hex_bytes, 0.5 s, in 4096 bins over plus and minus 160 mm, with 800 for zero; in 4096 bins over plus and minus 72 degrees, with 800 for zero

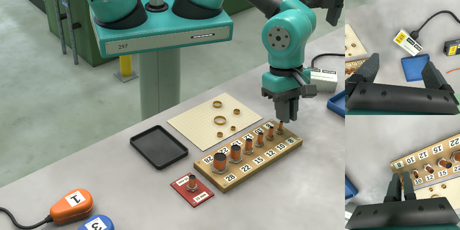R 257 645 814, 11 97 -23, -91 0 -42, 9. L 355 537 1055, 0 100 0, 97 0 26, 94. Camera 729, 0 62 78, 100 0 0

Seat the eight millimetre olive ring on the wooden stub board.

7B37F1893800800800FFF8017FF800800800800000
